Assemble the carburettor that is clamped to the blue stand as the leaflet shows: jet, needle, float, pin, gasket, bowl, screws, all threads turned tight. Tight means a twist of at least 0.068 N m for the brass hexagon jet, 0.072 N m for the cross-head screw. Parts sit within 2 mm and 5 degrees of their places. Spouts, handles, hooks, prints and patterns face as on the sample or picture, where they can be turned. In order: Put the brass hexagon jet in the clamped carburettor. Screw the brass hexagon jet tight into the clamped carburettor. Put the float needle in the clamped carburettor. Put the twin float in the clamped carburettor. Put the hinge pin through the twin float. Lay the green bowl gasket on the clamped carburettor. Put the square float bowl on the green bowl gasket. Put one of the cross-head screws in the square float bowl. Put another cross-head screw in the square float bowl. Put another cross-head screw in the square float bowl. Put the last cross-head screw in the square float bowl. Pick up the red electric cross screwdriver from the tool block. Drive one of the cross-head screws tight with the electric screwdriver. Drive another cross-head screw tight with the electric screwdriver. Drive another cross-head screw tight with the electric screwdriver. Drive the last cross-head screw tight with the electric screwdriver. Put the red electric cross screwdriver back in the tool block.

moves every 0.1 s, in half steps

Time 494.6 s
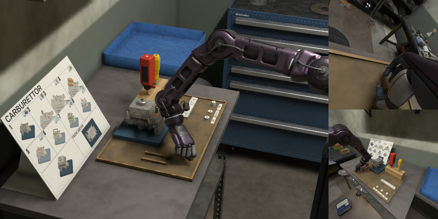C532 R522777608496600497556500417015t514520591i514559592m506537562r491534555l482533550e551684625

R500490497498520491500i500500499
R499494498499526488500
R499496498498532487500
R499496498496536485500
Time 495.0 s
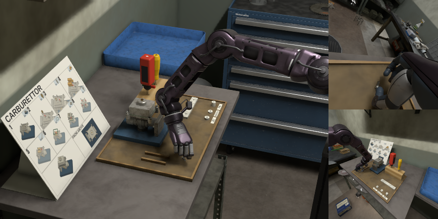C532 R522776608503600496540495409015t514520591i514559591m506537562r491534555l482533550e551683625

R499496498495538484500
R499496498497540482500
R498496501498538484500
R498496501498538484500
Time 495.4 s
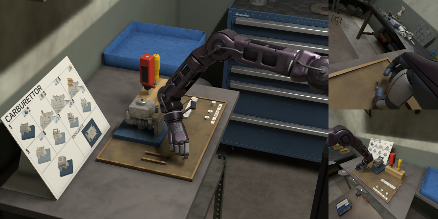C532 R522776608513599491514489402015t514520591i514559591m506537562r491534555l482533550e551684625

R500496500495538484500
R499496498495540484500t500501499i500499500
R499496498496538485500t500502499i500498500
R500498500498538484500t501508497i501493497m500500498r500500498l500501499
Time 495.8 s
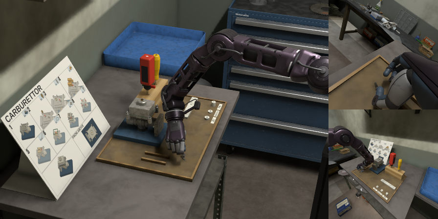C532 R522775608520597484487486402013t514521590i514557591m506537562r491534555l482533550e551685625

R500500500497538482500t500503499i500497499m499500500r501500500l501500500
R500502500497538482500t501508497i501493497m500500498r500500498l500500499
R500504500496538485500t500500501i500499501m500500501r500500501l500500501
R502504499496538485500t501506498i501493498m500500499r500500499l500500499
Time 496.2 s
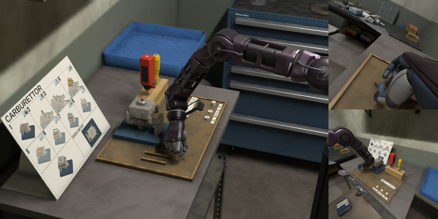C532 R521776608526594476461487409004t515527589i515552590m505536561r492534555l482533549e551685625

R500504500496538485500t500499501i500500501m500500501r500500501l500500501
R502502499497538482500t499496502i499504502m500500501r500500501
R500502500498538484500
R500502500498538484500t500496502
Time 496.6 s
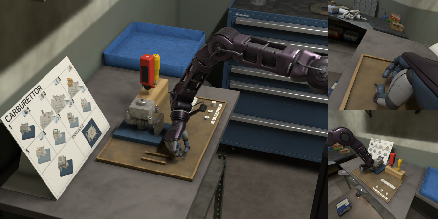C532 R521776608529590468440490420007t514525590i515554591m505536562r492534555l482533550e552684626

R500504500496538485500t500499500e506498508
R503504500495538484500
R502502499496536485500
R502502499498532487500
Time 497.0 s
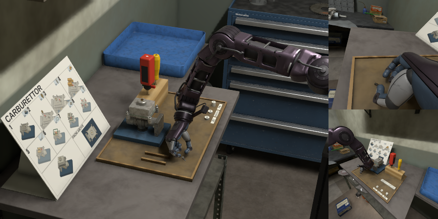C532 R521777608528586458422496438009t514524590i514555592m505536562r492534555l482533550e553683628

R502502499497524490500
R502502499500518493500
R502500499499512496500
hold
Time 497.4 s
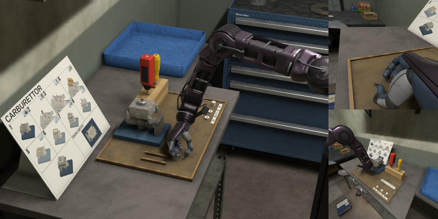C532 R521778608527584453413500450009t514524590i514555592m505536562r492534555l482533550e553683628

hold
hold
R500502497
R500506497502498499500
R500508497502496499500
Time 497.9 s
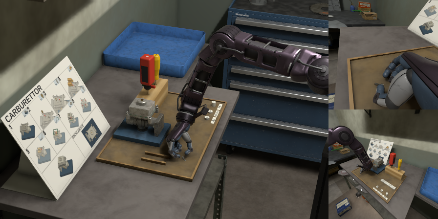C532 R521778608528584453414500449009t514524590i514555592m505536562r492534555l482533550e553683628

R502510499
R502510496e489516486
R502508496e487514480
R502504496
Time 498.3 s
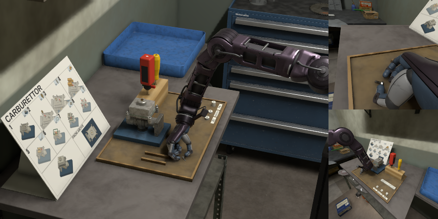C532 R521780608528584454414501448009t514524590i514555592m505536562r492534555l482533550e552685626

R502504499
R500502497
R502502499
hold
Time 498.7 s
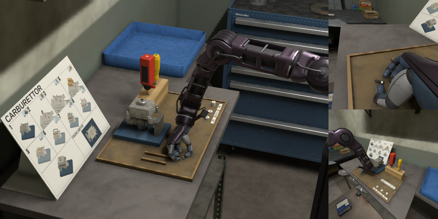C532 R521781608528584454414500448009t514524590i514555592m505536562r492534555l482533550e551686625

hold
hold
R500500497
hold
R502502496
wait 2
R502502496500498500500t500505500i500495500
R502500496
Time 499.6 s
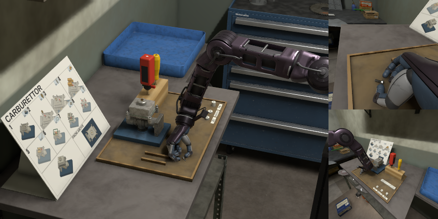C532 R521781608528584454414500448008t514525590i515555591m505536562r492534555l482533550e551686625

hold
Ri501495500
Ri501495500
hold
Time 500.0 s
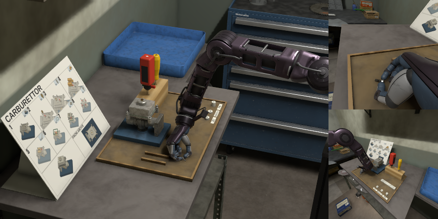C532 R521781608529584454415500448001t515529590i516548592m505536562r492534555l482533550e551686624

Rt500496500
Rt500500499i500499499m500500499r500500499l501500499
Rm500500498r500500498l501500498
Rt500502500i500499499
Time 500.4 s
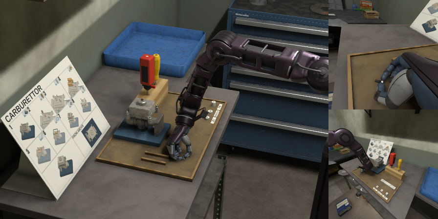C532 R521781608529584454415500448001t515528589i516547591m505536561r492534554l482533549e551686624

R502500499m500500498r500500498l500500498
Rm500500498
Ri500498500r500501498l500501499
Rt500501500
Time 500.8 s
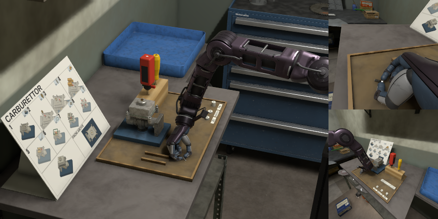C532 R521781608529584454415500448001t515528590i516547591m506537559r492534552l482533547e551687624

R500496497
R503490498t499502500
R503486498
R502482499t500503499i500498499
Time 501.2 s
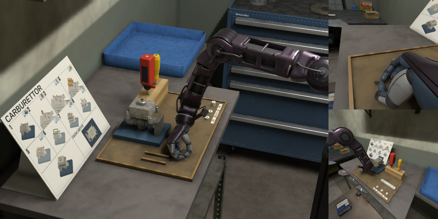C532 R521780608529584454415500448000t514529590i516546592m506536559r492535552l482534547e551685625

R500486497
hold
hold
hold
R498494501506502501500
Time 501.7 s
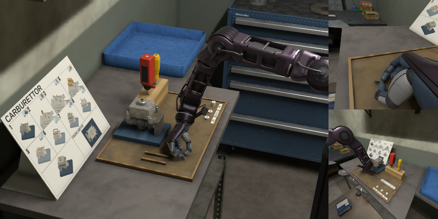C532 R521778608529584454415500448000t514529590i516546592m506536559r492535552l482534547e552684626

R495486504516502501500
R490478507526504501500
R486472508531504502500
R483468510534504502500
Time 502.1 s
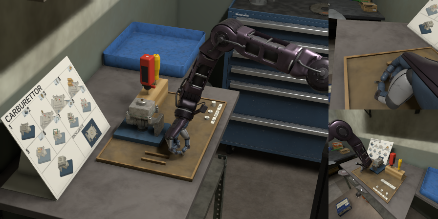C532 R519775610527590465413507450000t514529590i516546592m506536559r492535552l482534547e554676628

R480466510537504502500
R481468512538504501500
R482468509538506501500
R483468510538506501500
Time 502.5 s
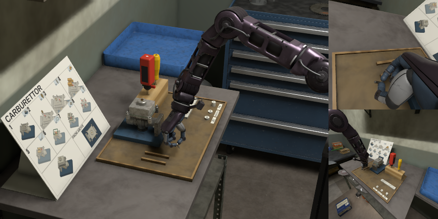C532 R516770613526595485412517455000t514529590i516546592m506536559r492535552l482534547e556666626

R483468510537506502500
R483470510535504506500
R482472509533504508500
R483472510533504510500
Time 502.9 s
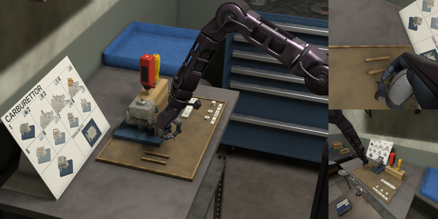C532 R512764616523597508410524463000t514529590i516546592m506536559r492535552l482534547e555658619

R484474512532504513500
R486474511530504517500
R487474512530504520500
R487476512528502521500
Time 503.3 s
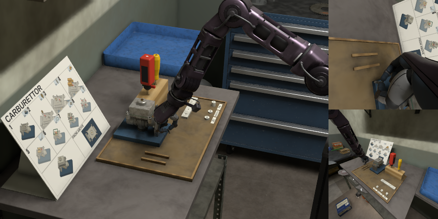C532 R508759619515595528407523471000t514529590i516546592m506536559r492535552l482534547e557654618

R485478514527502522500
R485478514526502525500
R487478512528502527500
R486478511526502528500
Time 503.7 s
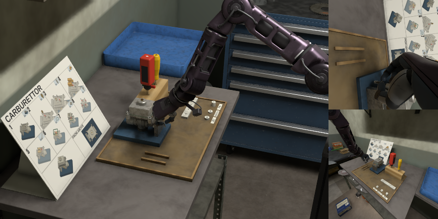C532 R505755623501590544404513476000t514529590i516546592m506536559r492535552l482534547e559654622

R486480511526502528500e494512502
R484480512526502528500
R485480514526502528500
R486482511522500523500
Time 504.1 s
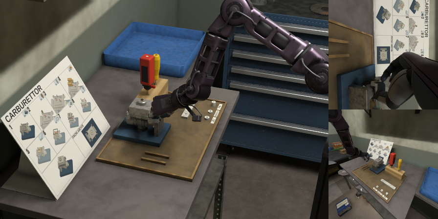C532 R501750626486579559402499478000t514529590i516546592m506536559r492535552l482534547e558657623

R487488512519500518500
R486494515512500513500
R484500522
R482502526502500503500
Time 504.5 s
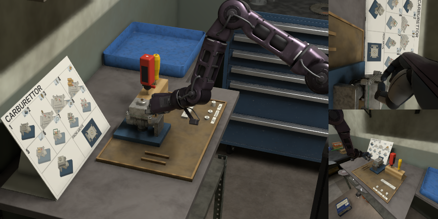C532 R497748630477570568403490478000t514529590i516546592m506536559r492535552l482534547e557659623

R480506527
R484508522
R486510515
R493514508
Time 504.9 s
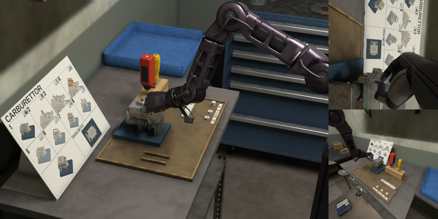C532 R494750634477570568403490478000t514529590i516546592m506536559r492535552l482534547e556661623

R498516501
hold
hold
R502498499
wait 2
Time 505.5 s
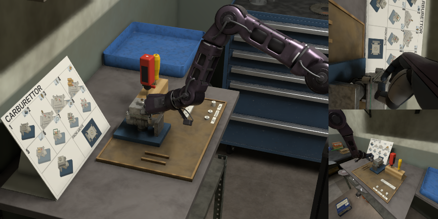C532 R493752635477570568403490478000t514529590i516546592m506536559r492535552l482534547e555663623

hold
R499500498
hold
hold
R500500497
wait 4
R503500498
hold
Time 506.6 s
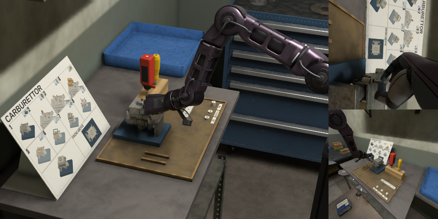C532 R493753635477570568403490478000t514529590i516546592m506536559r492535552l482534547e555664623

R503502498
hold
R500502497
hold
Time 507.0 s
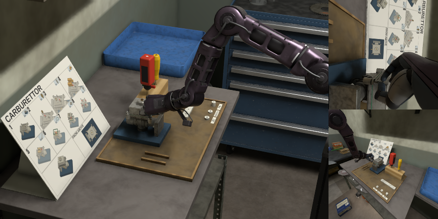C532 R493753635477570568403490478000t514529590i516546592m506536559r492535552l482534547e555664623

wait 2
R503500498
R503502498
hold
R502504499
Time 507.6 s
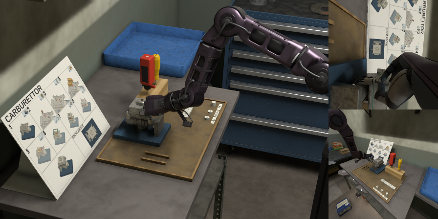C532 R493754635477570568403490478000t514529590i516546592m506536559r492535552l482534547e555664623

R502504499
R502506499
R502506499
R502506499
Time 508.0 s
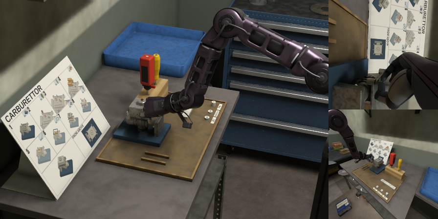C532 R493755635477570568403490478000t514529590i516546592m506536559r492535552l482534547e554665623

hold
hold
hold
Rt500501500i500499500
Rt499500500i500499500
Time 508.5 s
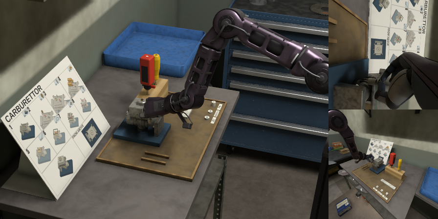C532 R493755635477570568403490478000t514529590i516546592m506536559r492535552l482534547e554666623

Rt500498500i500502500
Rt500495500i499505499
Ri499505500
Rt500498500i499505500m500500502r500500501l500500501
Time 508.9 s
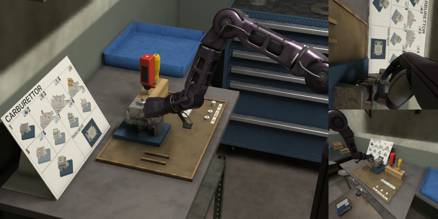C532 R493755635477570568403490478005t514525590i515550591m506536559r492535552l482534547e554666623

Rr500500502
hold
Ri500501500m500500502r500500502l500500501
Rl500500501
hold
Rr500499501
Rl500499501
R502496496
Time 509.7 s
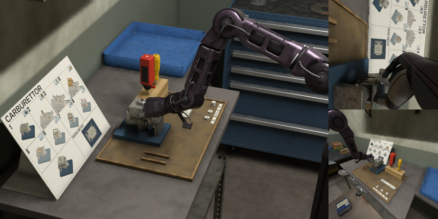C532 R493755635477570568403490478007t514525590i515553592m506536562r492534555l482534549e554666623

R505486494
R507478490
R506480491
hold
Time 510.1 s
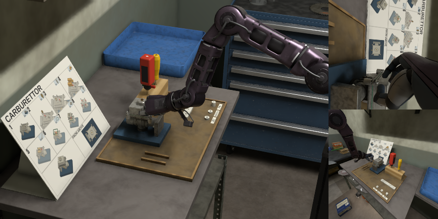C532 R494752634477570568403490478007t514525590i515553592m506536562r492534555l482533550e555663623

hold
R502500499
hold
R503496498
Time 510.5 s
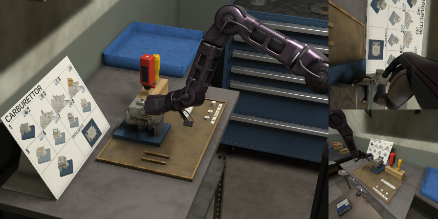C532 R494752634477570568403490478007t514525590i515553592m506536562r492534555l482533550e555663623

R503482498e498486497
R502464499e498468497
R502448499e499454498
R502442499e503448500
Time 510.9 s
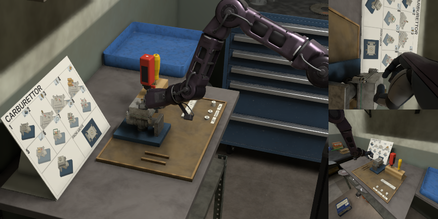C532 R494745634477570568403490478007t514525590i515553592m506536562r492534555l482533550e555657623

R502446496e500452500
R500450497e499456498
R500456497e497460500
R502458499e497460500
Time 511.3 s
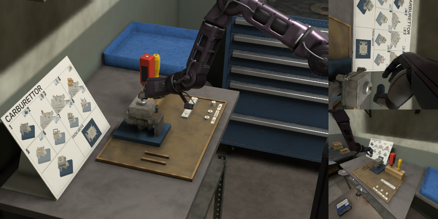C532 R493736634477570568403490478007t514525590i515553592m506536562r492534555l482533550e556648623

R503466498e493468500
hold
hold
hold
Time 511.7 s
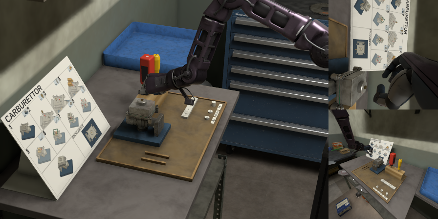C532 R494733634477570568403490478007t514525590i515553592m506536562r492534555l482533550e555643623

hold
R502496499
hold
Rt501500501i500501502m500500501
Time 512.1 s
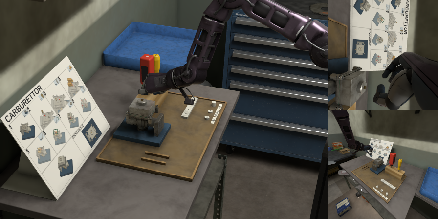C532 R494732634477570568403490478007t514525590i515553592m506536562r492534555l482533550e555643623

Rt501494507i499508508m499501510r500499504l501500501
Rt500481514i500522514m498510528r499502522l501498512
Rt500470512i501530510m498535540r498524543l499509533
Rt499473507i503525504m499546533r497548542l495536539
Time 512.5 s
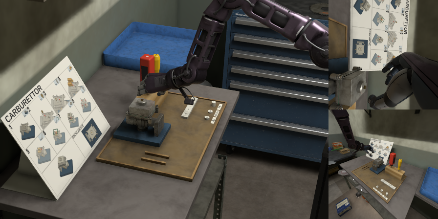C532 R494732634477570568403490478052t515503604i515580606m503555598r490542589l483533573e555643623

Rt498482500i503512499m500539515r499550525l493552525
Rt498491498i502506499m500525502r500531506l495543506
Rr500515498l499524494
Rr500508498l500510495
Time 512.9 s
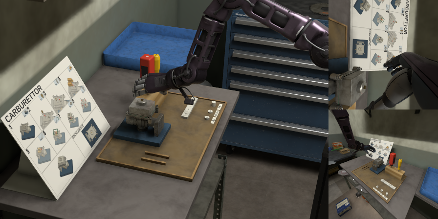C532 R494732634477570568403490478081t513490603i517589604m503588605r490585603l477584588e555643623

hold
hold
hold
Rr500501500
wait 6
R501494504498506497500t500517502i500485501m500488500r500488500l500490505
R500486513494510492500
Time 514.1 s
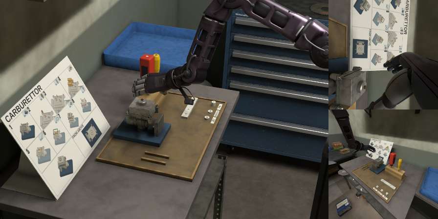C532 R494732634478570568403490479081t512492604i517586605m503587605r490588602l477585588e555643623

R496476525489516486500t500514501i501487500m500488500r500489500l500490504
R497472532486520481500t500504500m500495500
R496466541482526479500t500502500i500498500m500495500r500495500
R495464544480528477500t500509500i500495500m500497500r500496500
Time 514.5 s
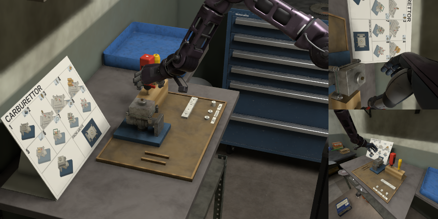C532 R493728640496578563400500492056t513505605i518573605m503575605r490576602l477572593e557637621

R494464542480526477500t500501500i500499500l499504499
R495466536483524480500e490486463
R492466536482524483500i500502500r500499500l500503499e499502498
R492466543481526482500e510520540
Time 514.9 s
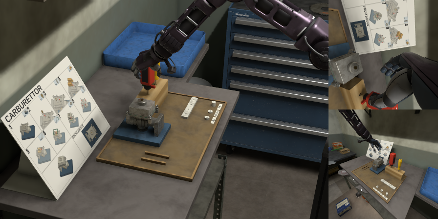C532 R492721648516584552401514508053t512507605i518572605m503573605r490574602l476575592e556633615

R496470548477526482500
R500476550475524484500
R501480552476522491500
R501484554477518500500
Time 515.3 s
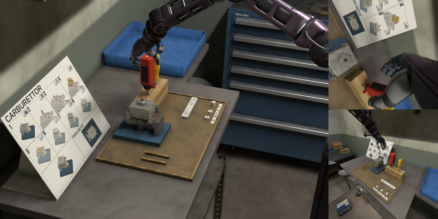C532 R492716658532589534406526521054t512506605i518572605m503573605r490573602l477575592e559640627

R500490557477516510500
R502496559477514520500
R502500563478514527500
R502504566478512531500
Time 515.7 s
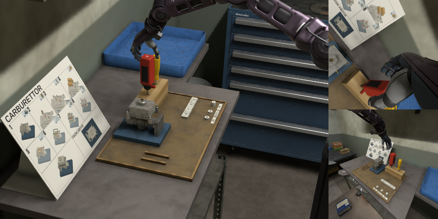C532 R491716669524596516406519527054t512506605i518572605m503573605r490573602l477575592e563647636

R502506563481512532500
R502508553483510530500
R502506543486508525500
R503504530489506518500
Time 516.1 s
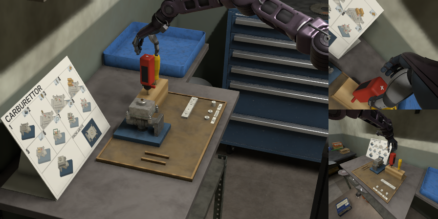C532 R491717679507600504405505532054t512506605i518572605m503573605r490573602l477575592e570655645

R502502519494504512500
hold
R502500499
hold
R504498495500500500500
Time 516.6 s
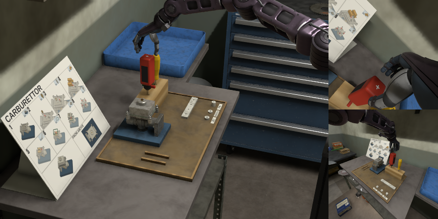C532 R490718683500600500406500534054t512506605i518572605m503573605r490573602l477575592e571659646

R504498495
R502504496500506500500
R500514497499510498500
R500520497496514498500
